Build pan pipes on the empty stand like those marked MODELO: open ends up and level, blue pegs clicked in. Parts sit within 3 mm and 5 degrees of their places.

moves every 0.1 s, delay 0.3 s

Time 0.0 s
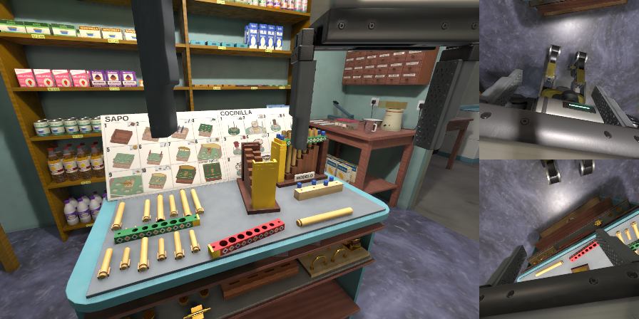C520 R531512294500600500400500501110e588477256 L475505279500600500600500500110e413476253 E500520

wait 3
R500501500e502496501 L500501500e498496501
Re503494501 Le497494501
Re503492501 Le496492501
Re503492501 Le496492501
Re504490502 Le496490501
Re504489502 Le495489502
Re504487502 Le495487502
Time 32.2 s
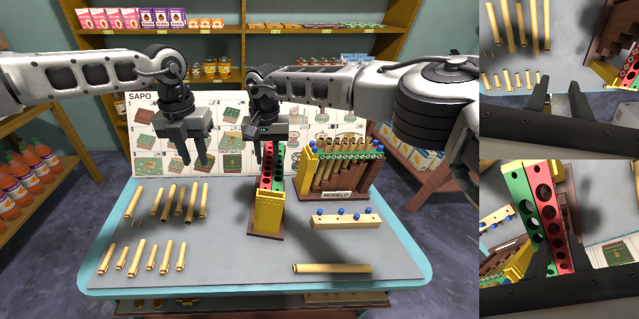C538 R521588357513599497403514518032e559521303 L476575342512599498598488483032e414517296 E500539

R523479491500500502500
R537485486500500503500
R546496483499500503500
R548510483499500503500e550498485
R545524484499500503500e545506484
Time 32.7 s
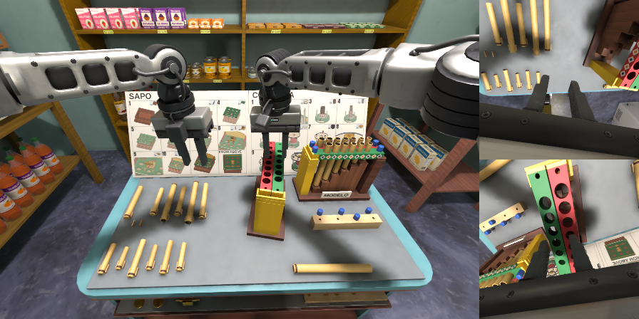C539 R528580355511599498402512518032e566516302 L476575342512599498598488483032e415517296 E500539

R540535485499500503500e537513486
R536542487499500503500e530518488
R530545489500500503500e524521490
R524548491500500503500e517521492
R517544493499500502500e509521496
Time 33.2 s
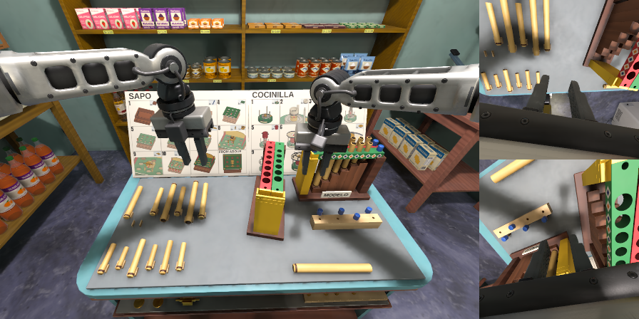C538 R551590346505600497402506518032e591517294 L476575342512599498598488483032e414517296 E500539

R509533497e503518499
R503519499500500501500e501511500
R500508500e500503499
hold
hold
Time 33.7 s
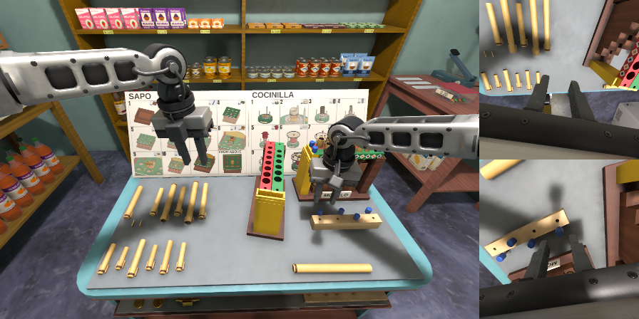C539 R561612342501600495402502518032e599528291 L476575342512599498598488483032e414517296 E500539

R500499500
hold
R500502500
R500508500
R500514499
R500517499
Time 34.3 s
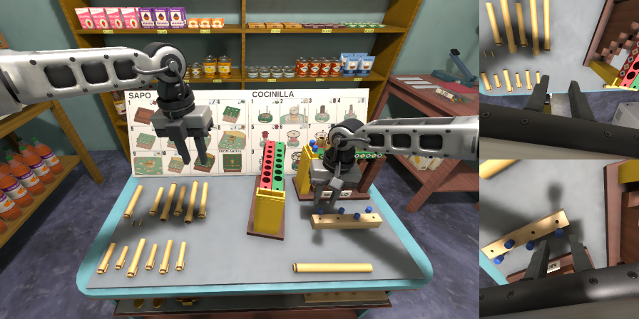C538 R561612342501600496402502518032e599528291 L476575342512599498598488483032e414517296 E500539

R500518499
R500516500
R500512499
R500506500
R500502500
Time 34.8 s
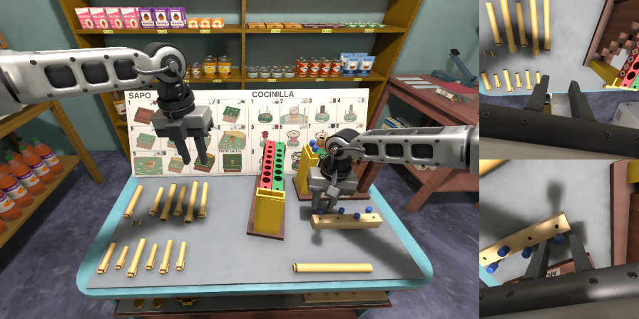C538 R561619342501600496402502518032e598532292 L476575342512599498598488483032e414517296 E500539

hold
R500500500500500500468
hold
hold
hold
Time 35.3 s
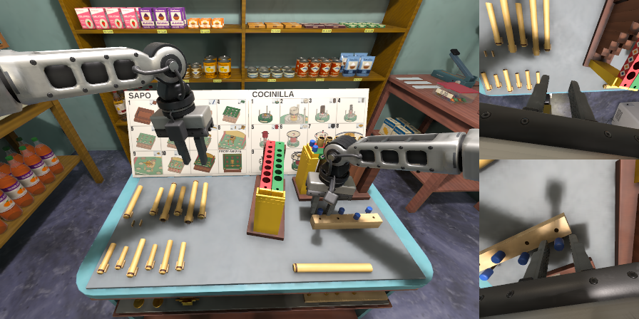C538 R561623342501600496402502518032e597534292 L476575342512599498598488483032e414517296 E500539

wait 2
R500490500
R500479500
R500468500
R498461499
R490458497501500500500
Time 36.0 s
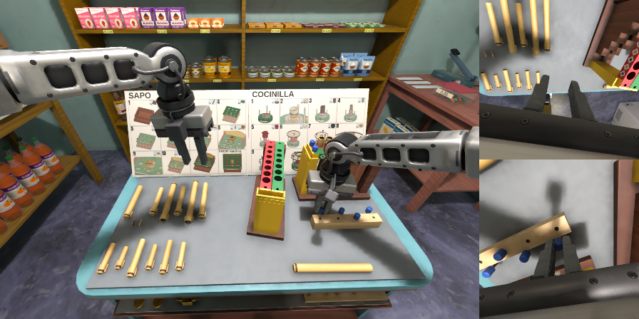C539 R561620342501600496402502518013e597533292 L476575342512599498598488483032e414517296 E500539

R479458494e499477499
R469460491e493476502
R462461490501500500500e488478505
R460463489e486480505
R459463489501500501500e483480506
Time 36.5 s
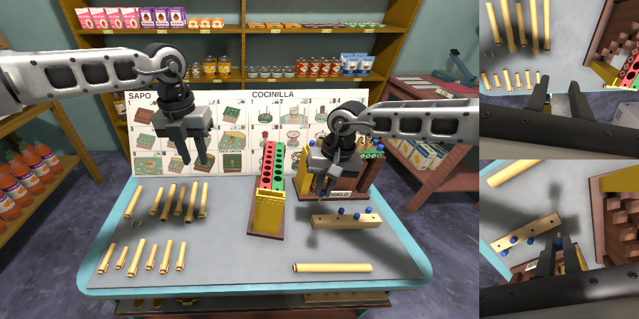C538 R553597339501600497402501518013e599520290 L476575342512599498598488483032e414517296 E500539

R459463489
R460465489501500500500
R467477490501500500500
R476490493
R486503497501500501500
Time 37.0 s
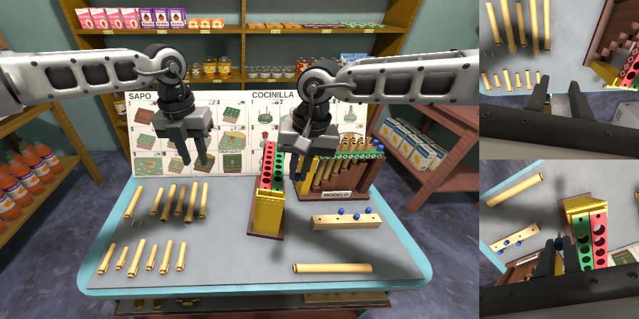C538 R533579334500600499402501518013e592512293 L476575342512599498598488483032e414517296 E500539

R495511499
R500510500
hold
hold
R500500500
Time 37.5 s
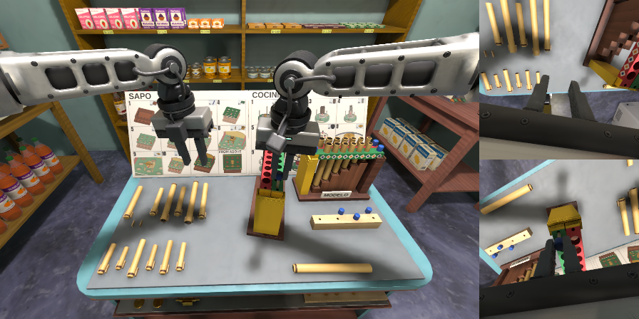C539 R524577331500600501402500518013e585509295 L476575342512599498598488483032e414517296 E500539

hold
R500501500
R501503500
R501505500
R500506500
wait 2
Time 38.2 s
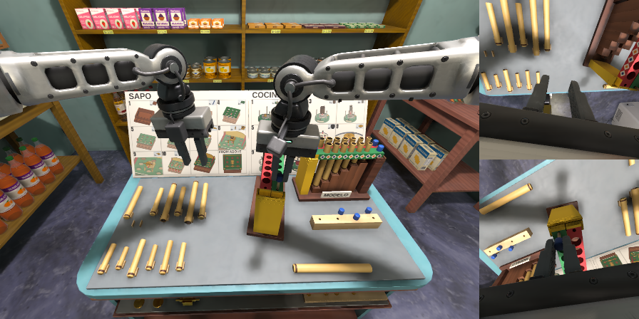C538 R524578332500600501402500518013e585510295 L476575342512599498598488483032e414517296 E500539

R500500500
hold
R500501500
R500506500
R500511500
R500513500
R500514500
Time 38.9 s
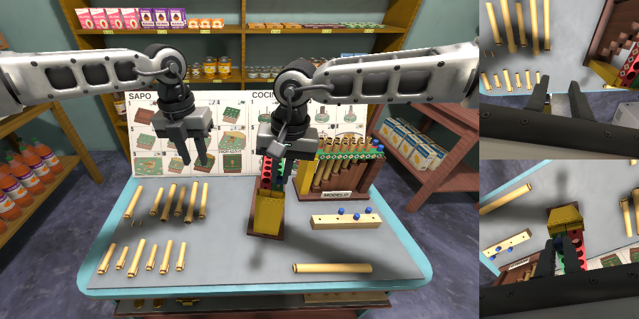C538 R524580332500600501402500518013e585511296 L476575342512599498598488483032e414517296 E500539

R500514500
R500516500
R501517500
R501515500
R501516500
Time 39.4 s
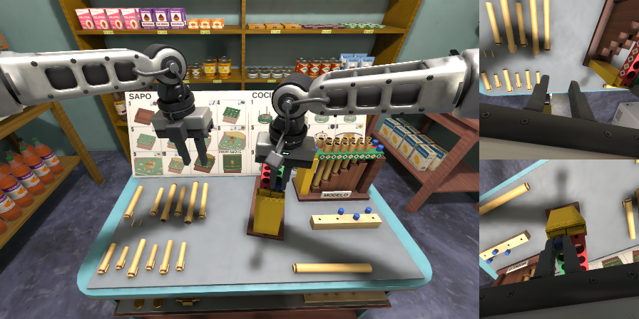C538 R524585332500600502402500518013e585513297 L476575342512599498598488483032e414517296 E500539

hold
hold
R501512500e498502501
R501508500
R501504500
R501500500
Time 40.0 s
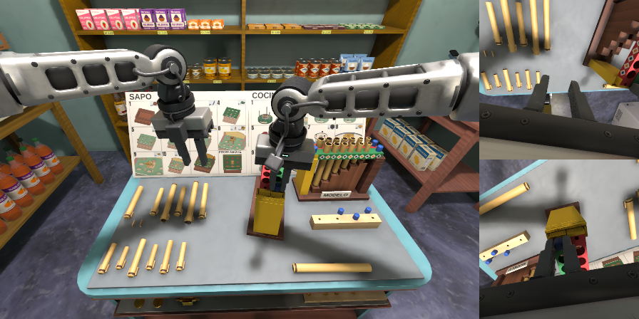C538 R524586332500600502402500518013e585514297 L476575342512599499598488483032e414517297 E500539

hold
R500499500
hold
hold
R500499500499500500510 L490500500
R500499500500500500504 L481500500
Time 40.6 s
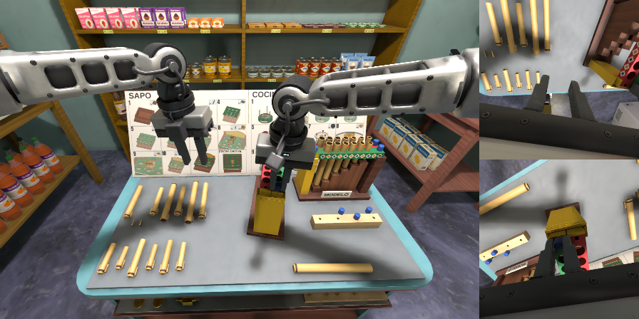C539 R524586332500600501402500518013e585513296 L476575342512599498598488483032e414517296 E500539

R500500500500500500500 L476500500e485498492
L478501500
L487501500
R500499500
R500491500 L500500500
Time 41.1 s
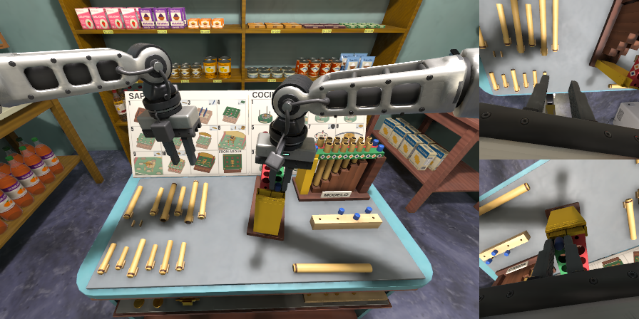C538 R524586332500600501402500518017e585513296 L468575342512599498598488483032e410517294 E500539

R501483501500501500500
R506481504500504500500
R513486507499507500512
R524500511499508499500
R532515513499509499500
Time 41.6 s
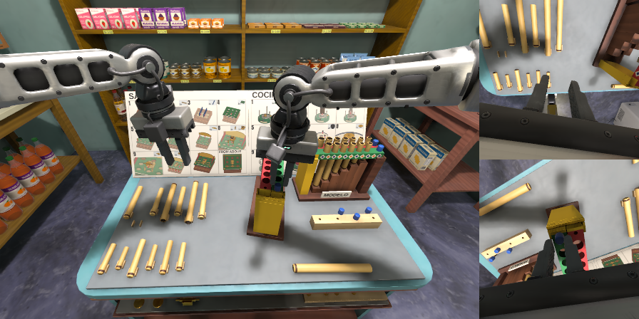C538 R524581332500600501402500519017e585511296 L466575342512599498598488483032e408517293 E500539

R539525511499511499500
R543530509499512499500e521512491
R545532507499512499500
R544532507499511500500
R544533507500511499500
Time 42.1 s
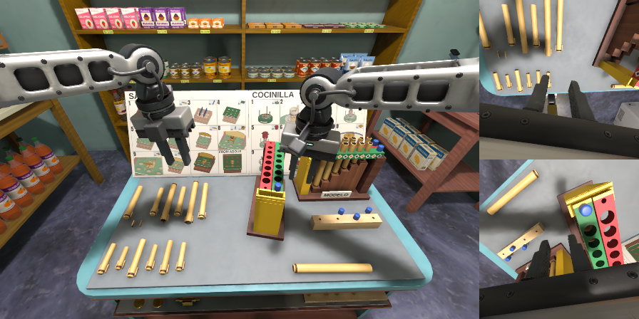C539 R540586338501600499407501537029e592514293 L466575342512599498598488483032e408517293 E500539

R544533506500512499500
R543532506499512499500
R541530505499511499500
R532524504500508499500
R521516503500505500500
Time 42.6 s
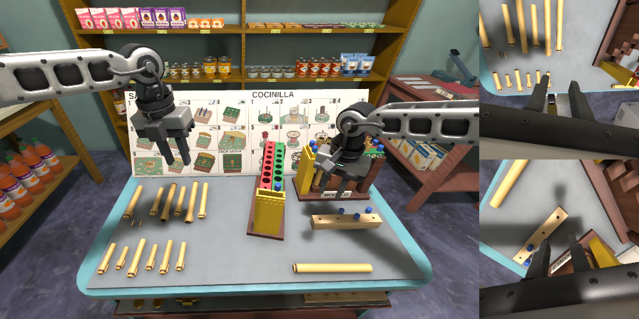C538 R564604341502600497417503556029e602522288 L466575342512599498598488483032e408517293 E500539

R510507502500503500500
hold
hold
hold
R499507499e497501503
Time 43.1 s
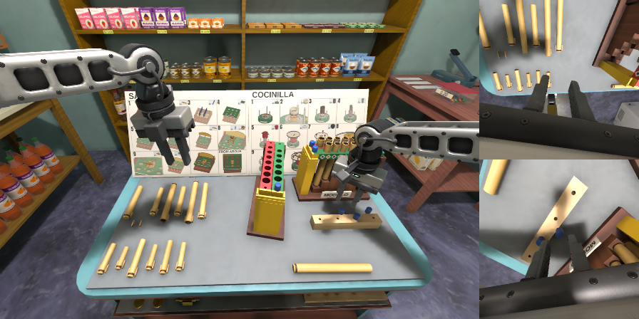C539 R577613343502600496424504565029e605529286 L466575342512599498598488483032e408517293 E500539

R499515499e496503503
R500519499
R500518500
R500516499
R500512500
R500507500
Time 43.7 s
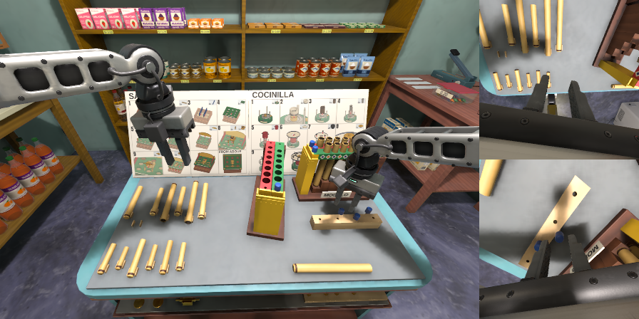C539 R577618342502600496424504565029e604530287 L466575342512599498598488483032e408517293 E500539

hold
hold
R500499500500500500471
hold
hold
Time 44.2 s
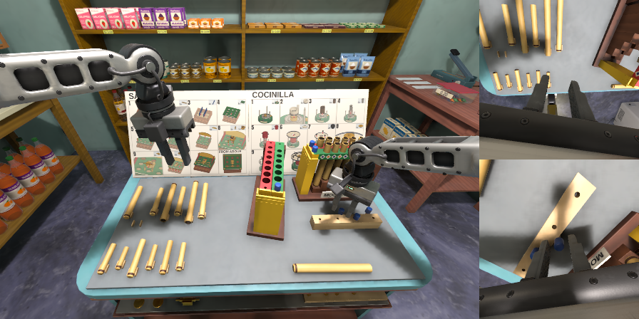C539 R577623342502600496424504565029e603533288 L466575342512599498598488483032e408517293 E500539

hold
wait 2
R500491500
R500480500
R500470500
R499464500
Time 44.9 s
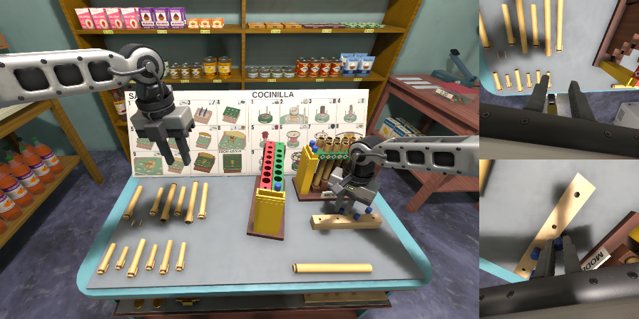C538 R577623342502600496424504565014e603533288 L466575342512599498598488483032e408517293 E500539

R491464499500503500500
R482467498500506500500
R470468497501509500500
R461467497501510500500e488480507
R456467496501510499500
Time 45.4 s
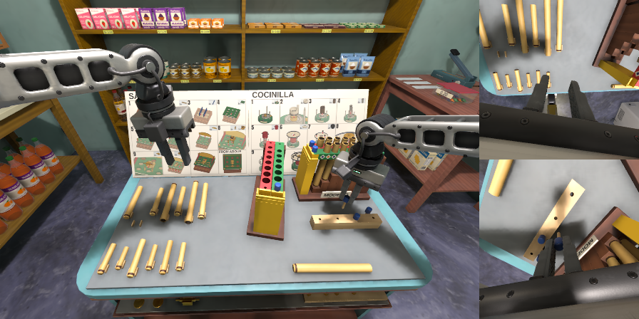C538 R575608342502600496425504567014e606525285 L466575342512599498598488483032e408517293 E500539

R454468495501510499500
R454469495501511500500
R455469495501511500500
R454470494501510500500
R453472493501510500500e471480509
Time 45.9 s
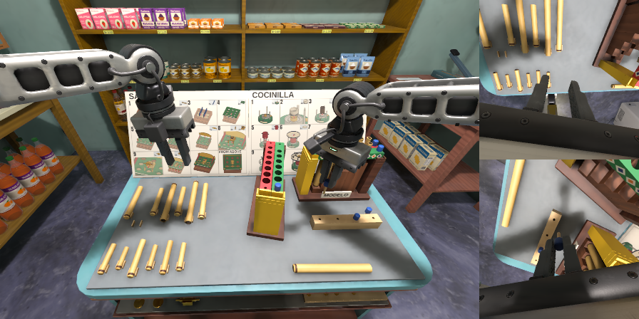C538 R555590340503600498438503579014e599516289 L466575342512599498598488483032e408517293 E500539

R453476492501510500500
R454480490502510500500
R462493490501510500500
R472506491501508500500
R485514495501505501500
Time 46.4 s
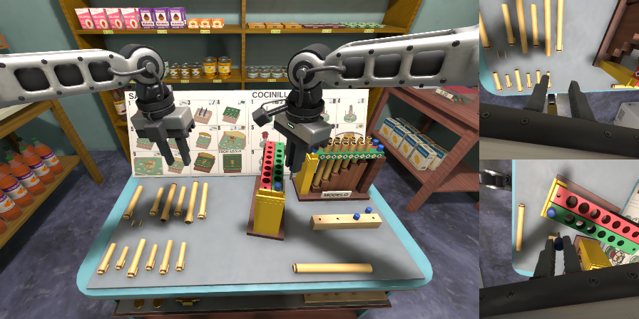C538 R527573336503600500457501590014e582505295 L466575342512599498598488483032e408517293 E500539

R495516498
R500511499500501500500
hold
R500500500500500500500
hold
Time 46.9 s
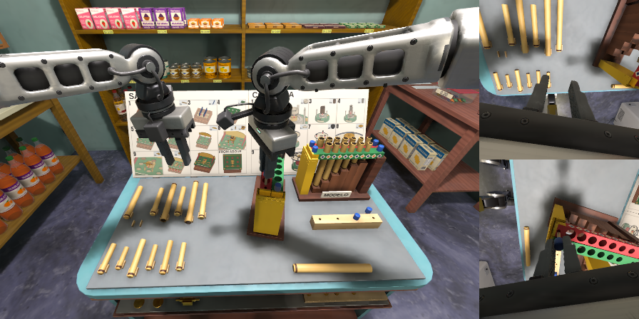C538 R517577333503600501466500594014e576506297 L466575342512599498598488483032e408517293 E500539

hold
R501500501500500501500
R501501501500500502500
R500504501
R500506500
hold
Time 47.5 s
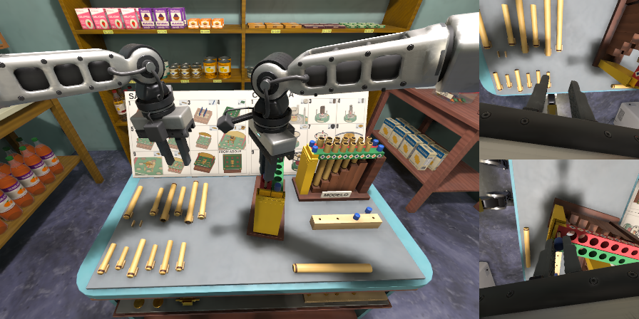C539 R517578333503600501467500594014e577506297 L466575342512599498598488483032e408517293 E500539

R500501500
hold
hold
R500506499
R500512499
R500514500
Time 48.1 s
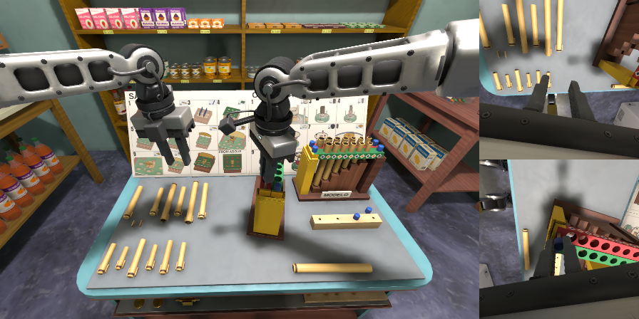C538 R517579333502600501467499594014e577507298 L466575342512599498598488483032e408517293 E500539

R500513500
R500513500
R500516500
R500517500
R500515500
